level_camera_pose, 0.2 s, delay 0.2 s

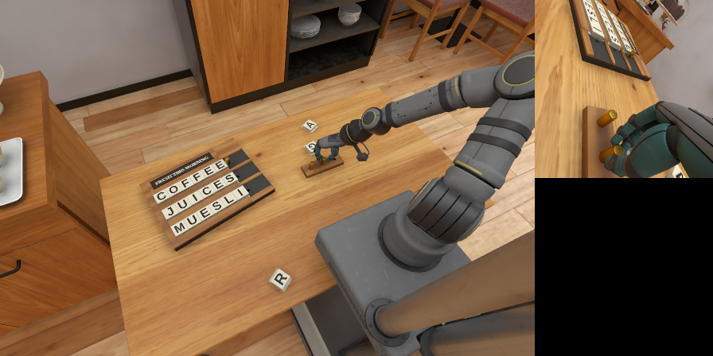R 186 749 565, 0 100 0, -95 0 30, 10, tips 13 27 105, 20 50 105, 6 49 106. Base. Camera 794, 0 84 55, 100 0 0
R546687391500600500405500530010t500500500i500500500m500500500 B500500500

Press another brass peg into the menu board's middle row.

R546684391500600500405500530000t500504498i500497499m500497498
